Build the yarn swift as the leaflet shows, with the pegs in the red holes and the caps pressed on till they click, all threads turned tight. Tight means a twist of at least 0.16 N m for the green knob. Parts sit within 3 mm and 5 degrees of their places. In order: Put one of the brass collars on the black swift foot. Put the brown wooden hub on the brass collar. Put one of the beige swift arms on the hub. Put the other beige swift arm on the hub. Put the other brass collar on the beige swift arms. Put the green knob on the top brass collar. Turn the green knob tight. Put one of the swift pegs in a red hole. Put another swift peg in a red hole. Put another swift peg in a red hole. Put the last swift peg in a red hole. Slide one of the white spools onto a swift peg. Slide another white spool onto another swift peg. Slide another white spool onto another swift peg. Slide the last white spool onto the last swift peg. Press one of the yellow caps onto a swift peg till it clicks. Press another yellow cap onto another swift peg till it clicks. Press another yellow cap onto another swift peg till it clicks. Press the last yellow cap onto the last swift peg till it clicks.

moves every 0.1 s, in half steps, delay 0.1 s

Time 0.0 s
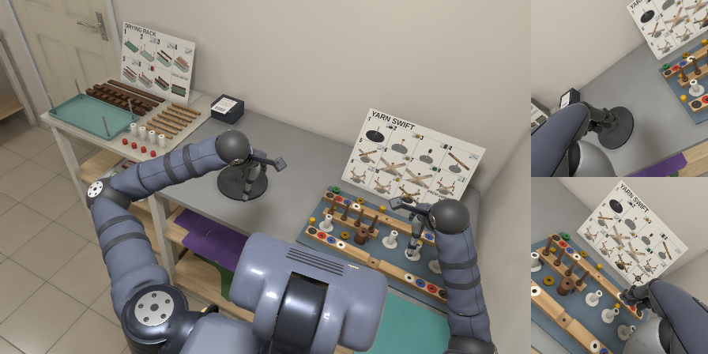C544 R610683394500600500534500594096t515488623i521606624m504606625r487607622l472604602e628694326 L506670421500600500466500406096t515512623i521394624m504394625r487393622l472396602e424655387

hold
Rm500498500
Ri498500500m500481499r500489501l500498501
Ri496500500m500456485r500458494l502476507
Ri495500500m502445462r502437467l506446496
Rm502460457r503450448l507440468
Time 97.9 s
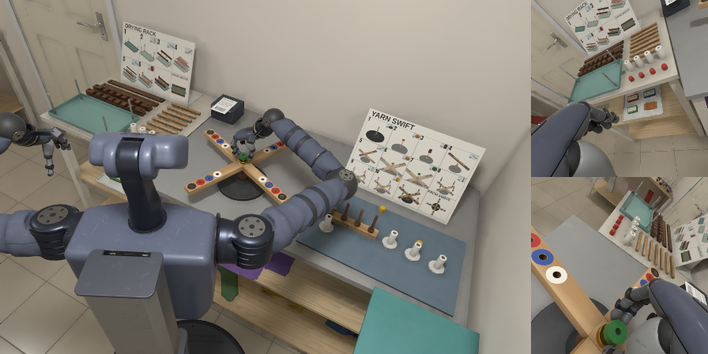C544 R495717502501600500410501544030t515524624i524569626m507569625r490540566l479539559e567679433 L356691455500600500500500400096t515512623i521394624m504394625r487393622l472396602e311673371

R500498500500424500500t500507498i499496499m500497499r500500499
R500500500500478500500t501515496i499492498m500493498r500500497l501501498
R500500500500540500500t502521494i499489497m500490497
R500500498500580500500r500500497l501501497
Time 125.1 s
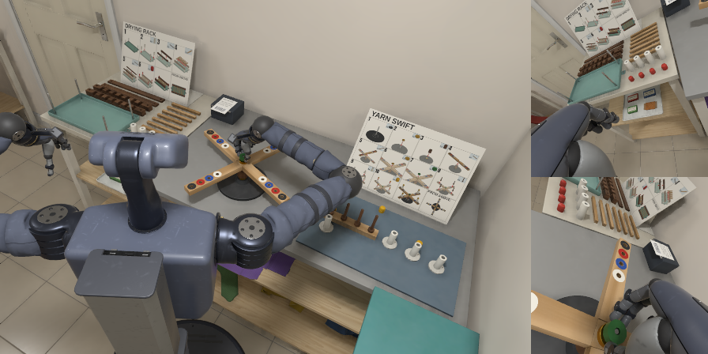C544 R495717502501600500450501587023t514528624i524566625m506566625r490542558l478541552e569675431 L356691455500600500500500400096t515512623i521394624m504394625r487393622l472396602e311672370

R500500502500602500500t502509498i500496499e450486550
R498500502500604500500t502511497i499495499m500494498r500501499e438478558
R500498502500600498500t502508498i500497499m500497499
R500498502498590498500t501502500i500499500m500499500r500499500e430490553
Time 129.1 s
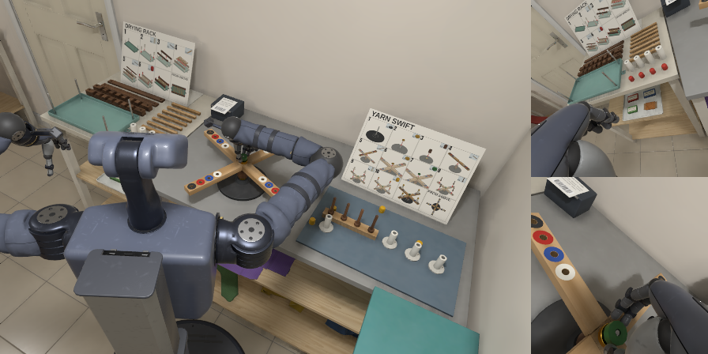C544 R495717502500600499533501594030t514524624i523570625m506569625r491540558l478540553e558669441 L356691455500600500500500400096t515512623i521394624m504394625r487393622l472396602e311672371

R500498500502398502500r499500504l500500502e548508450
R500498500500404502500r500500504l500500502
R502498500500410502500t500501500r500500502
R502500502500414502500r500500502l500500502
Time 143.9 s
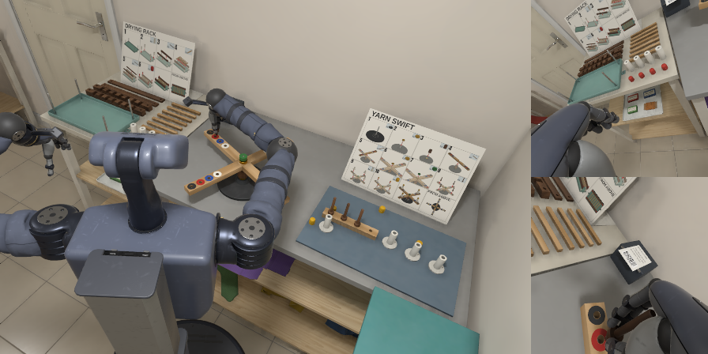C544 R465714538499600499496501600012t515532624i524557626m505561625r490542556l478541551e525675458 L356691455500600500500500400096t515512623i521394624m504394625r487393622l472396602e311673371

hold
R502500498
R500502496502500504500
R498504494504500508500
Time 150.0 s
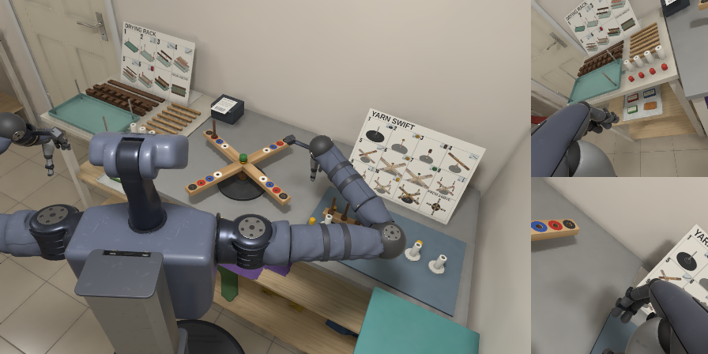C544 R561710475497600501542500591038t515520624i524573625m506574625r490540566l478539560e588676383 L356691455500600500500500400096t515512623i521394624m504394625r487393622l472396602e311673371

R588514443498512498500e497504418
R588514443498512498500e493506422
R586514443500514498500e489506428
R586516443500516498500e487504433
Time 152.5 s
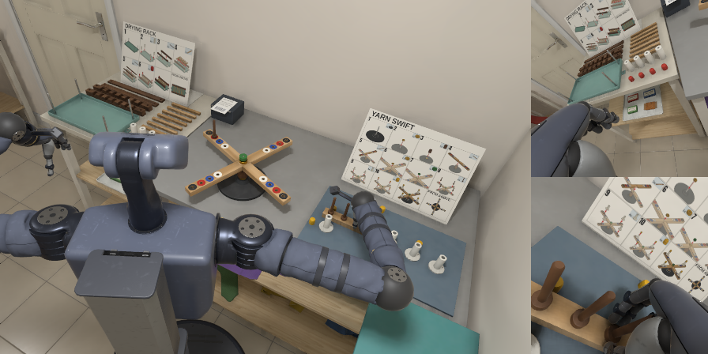C544 R598741451500600500558500582021t515528624i524562626m506566625r490540566l478539560e584677351 L356691455500600500500500400096t515512623i521394624m504394625r487393622l472396602e311673371

R500500500t500505500m500495500
Rt500499500i499499499m500495500
R500502500m500498500
Rt501510497i499493498m500498498r500500499l501500499
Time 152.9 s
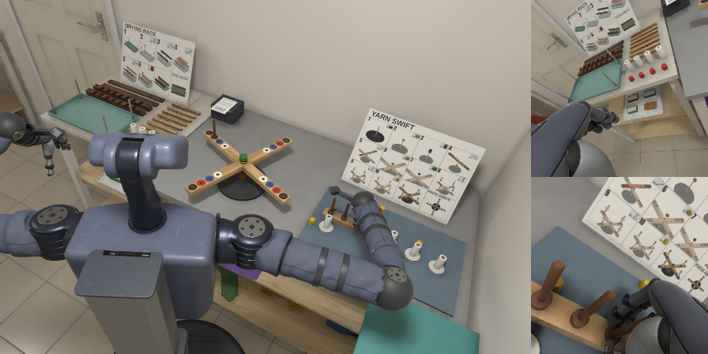C544 R599741451500600500558500582016t515529625i524559626m506561625r490540566l478539560e584677351 L356691455500600500500500400096t515512623i521394624m504394625r487393622l472396602e311673371

Rt502520494i499490497m500495497r500500497l501500497
hold
Rt502517495r500500497l501500497
R500498500m499494497r500500497l500500498
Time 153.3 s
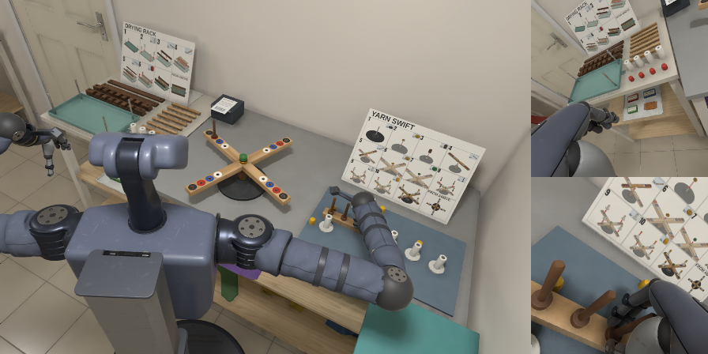C544 R598741451500600500558500582013t514531624i525558626m506560625r490540564l479539558e584677351 L356691455500600500500500400096t515512623i521394624m504394625r487393622l472396602e311673371

R500488500l500500498
R500472500r500500497l500500498
R500452500
R500436500i497491497m500495498r500501497l500501498
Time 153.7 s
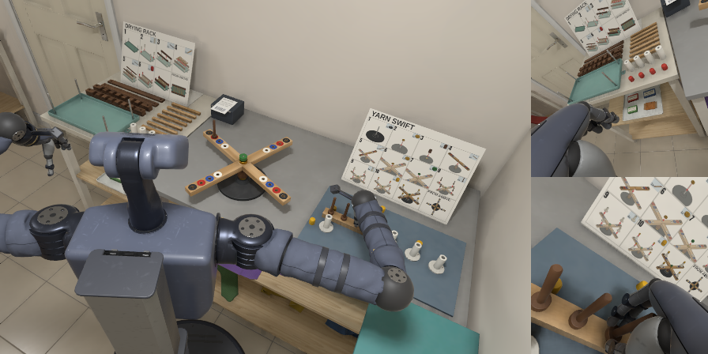C544 R599738451500600500558500582013t514531624i525558626m506560624r490540560l479539555e584676351 L356691455500600500500500400096t515512623i521394624m504394625r487393622l472396602e311673371

R498418500
R496404502t503517495r500501498l500501498e500506500
R482406505500498500500i498489497m500494498r500501498l500501498e506510510
R462418511500494500500t503519494i498488496m500493498
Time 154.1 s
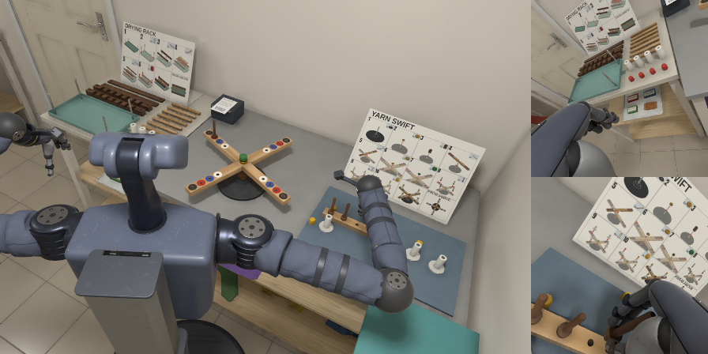C544 R598721451500600500558500582013t514531624i524558626m506560624r490541558l479541553e583676350 L356691455500600500500500400096t515512623i521394624m504394625r487393622l472396602e311673371

R433448515500486500500t503521493i498487495m500492497r499501499l500501499
R411476521498480502500t503522492m500491496r499502499
R399496524498478502500
R397502526500478500500
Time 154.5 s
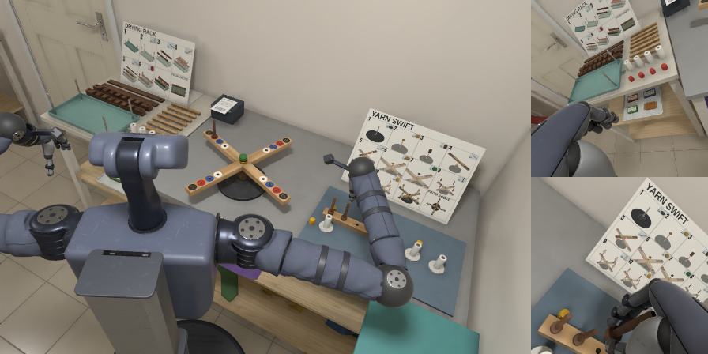C544 R588709453500600500552500586012t514531624i525558626m506560625r490542556l478542551e585677354 L356691455500600500500500400096t515512623i521394624m504394625r487393622l472396602e311673371

R395504526500478500500
R395504524500478502500
R397506524500478502500
R397506526500478502500
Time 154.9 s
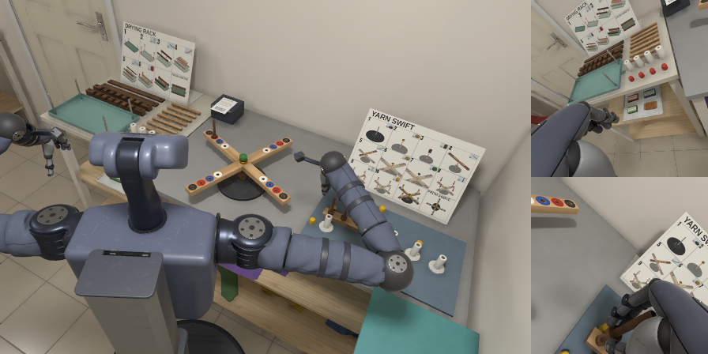C544 R565709458500600500537500593012t514532624i525558626m506560625r490543556l478542551e587676364 L356691455500600500500500400096t515512623i521394624m504394625r487393622l472396602e311673371

R395506526500474502500t504515496i497490497m500494498
R397508524500474502500
R407510522500478502500
R419510519500484502500
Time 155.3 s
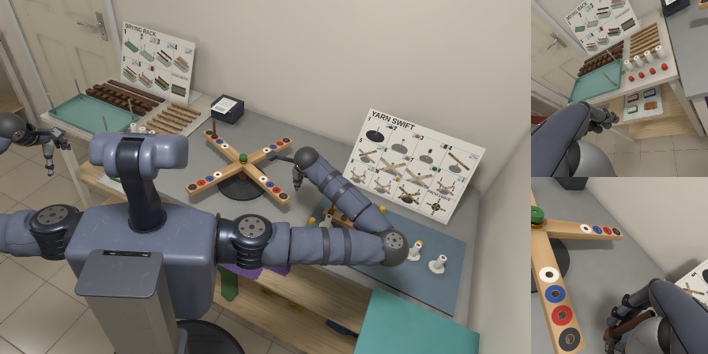C544 R539711464499600499517501599013t515531624i525558626m506560625r490543556l478542551e588676380 L356691455500600500500500400096t515512623i521394624m504394625r487393622l472396602e311673371

R441514514500490500500
R466514509
R486508501500500502500
hold
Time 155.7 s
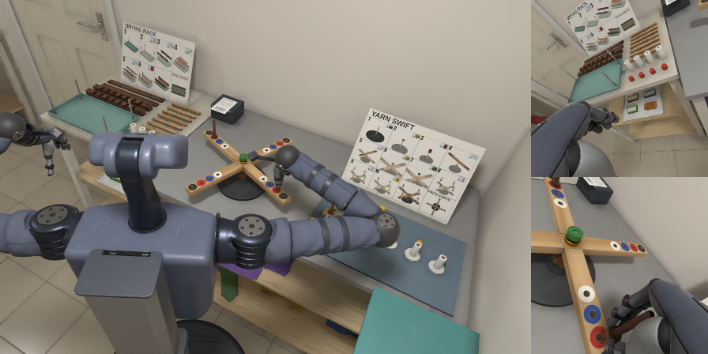C544 R526714468499600499509501600013t515531625i524558626m506560625r490543556l478542551e587677393 L356691455500600500500500400096t515512623i521394624m504394625r487393622l472396602e311673371

R500500498
R500500500
R500502502
R500506500504500504500
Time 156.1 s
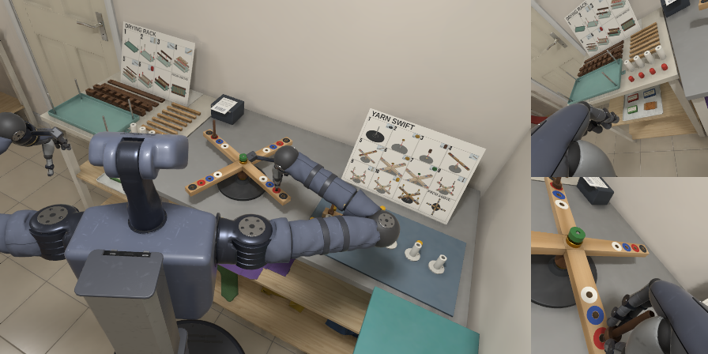C544 R526714468498600499509501600013t515531625i524558626m506560625r490543556l478542551e587677393 L356691455500600500500500400096t515512623i521394624m504394625r487393622l472396602e311673371

R502508498506500508500
R504510498
R504510500502500502500
R502510502
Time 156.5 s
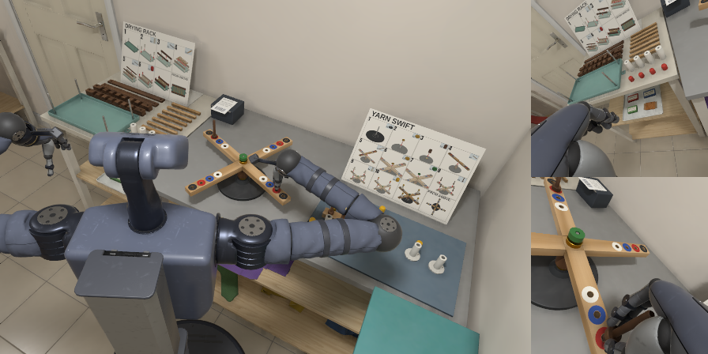C544 R526716467495600502509499600013t515531625i524558626m506560625r490543556l478542551e587677389 L356691455500600500500500400096t515512623i521394624m504394625r487393622l472396602e311673371

R500510502
R500510500
R500510500
R500510500
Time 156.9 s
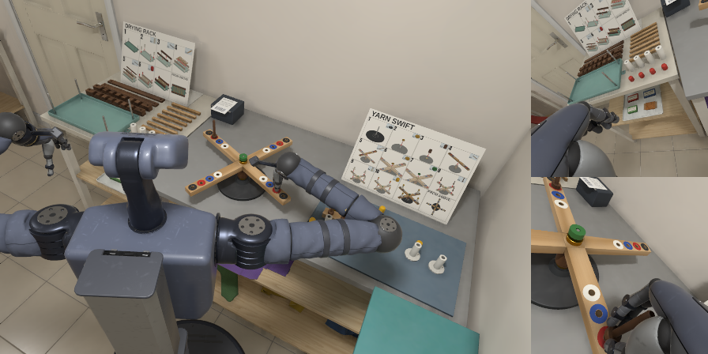C544 R526718468495600502509498600013t515531625i524558626m506560625r490543556l478542551e588677389 L356691455500600500500500400096t515512623i521394624m504394625r487393622l472396602e311673371

R500510500t502516495m500495498
R500512500
R500510500
R500506500
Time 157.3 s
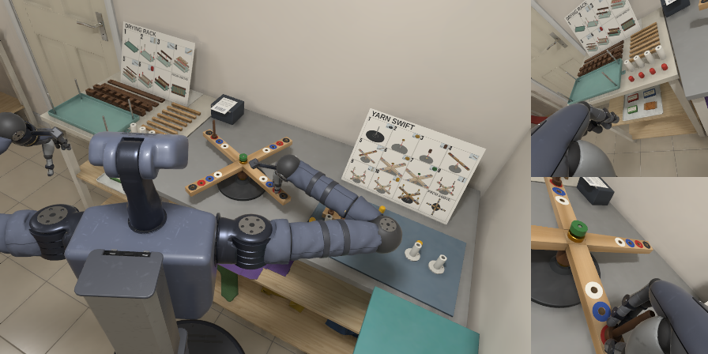C544 R526720468495600502509498600013t515531625i524558626m506560625r490543556l478542551e588677389 L356691455500600500500500400096t515512623i521394624m504394625r487393622l472396602e311673371

hold
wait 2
R500502500t501508498i499495498m500497499
Rt500501500i500499500m500499500
Rt500499500i500502500m500502500
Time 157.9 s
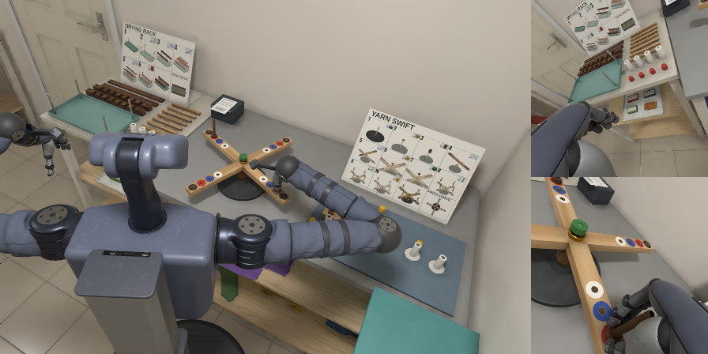C544 R526721468495600502509498600013t515531625i525558626m506560625r490543556l478542551e588677389 L356691455500600500500500400096t515512623i521394624m504394625r487393622l472396602e311673371

Rt500498500i500503500m500503500
Rt500497500i500504500m500504500
Rt500493499i501512499m500508500r500499502l500499501
Rt501489499i499512499m500509500r501497503l501498505
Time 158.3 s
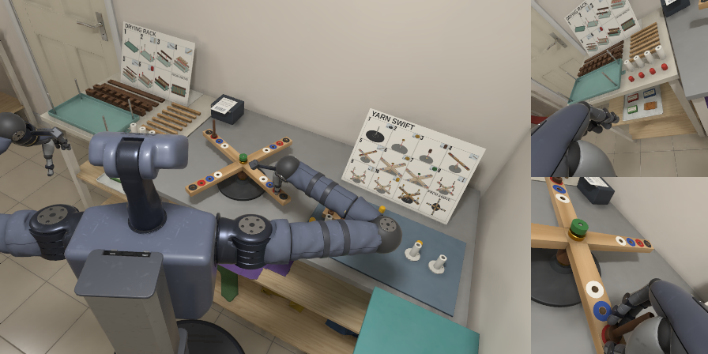C544 R526721468495600502509498600019t514528625i525561626m506563625r490543556l478542551e588677389 L356691455500600500500500400096t515512623i521394624m504394625r487393622l472396602e311673371

Rt501489499r500499505l500499503
Ri499503500r500499503l501498504
R504494498t500496500r500501505l501498503
R510484498t500500501i500501500m500502500r500499505l501499503
